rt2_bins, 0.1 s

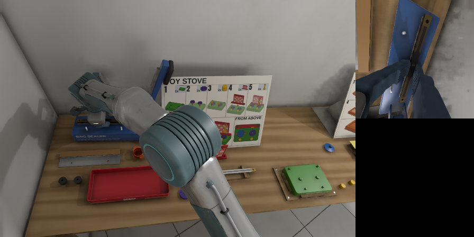R 758 5 79, 27 -19 -94, 77 -55 33, 12. Base. Camera 219 172 752, 43 -46 -78, -65 -76 9

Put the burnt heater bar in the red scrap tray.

0 128 128 132 128 128 128 230 128 128 128
